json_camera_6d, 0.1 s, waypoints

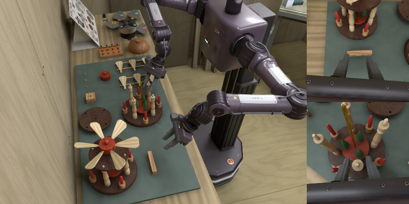R -27 -78 1431, -36 89 29, -78 -45 44, 34. L 54 166 1129, -61 59 53, -9 -72 69, 37. Base. Camera 1127, 0 -69 -72
{"right": {"position": [-0.027, -0.078, 1.431], "rotation": [-0.518, 0.066, -0.853, -0.777, -0.455, 0.436], "gripper": 0.034}, "left": {"position": [0.054, 0.166, 1.129], "rotation": [-0.787, -0.369, -0.495, -0.093, -0.721, 0.686], "gripper": 0.037}, "base": [0.000, 0.000, 0.000]}

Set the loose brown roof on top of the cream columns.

{"right": {"position": [-0.028, -0.078, 1.431], "rotation": [-0.521, 0.063, -0.851, -0.774, -0.455, 0.440], "gripper": 0.034}, "left": {"position": [0.054, 0.165, 1.129], "rotation": [-0.787, -0.369, -0.494, -0.093, -0.721, 0.687], "gripper": 0.037}, "base": [-0.001, 0.000, 0.000]}
